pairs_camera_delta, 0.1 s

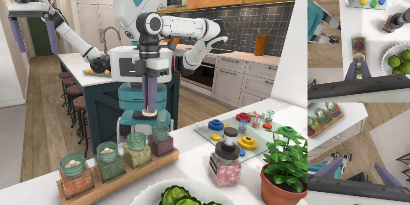R -468 -215 746, 0 92 39, -99 -4 9, 128. L -14 12 630, 0 92 39, 64 30 -70, 15. Base. Camera 500, 0 -92 -39

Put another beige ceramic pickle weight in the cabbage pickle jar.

R: position x=+0 y=+0 z=+0 | L: position x=-17 y=+21 z=-5 grip=-5 | base forward=+0 left=+0 turn_left=+0.0
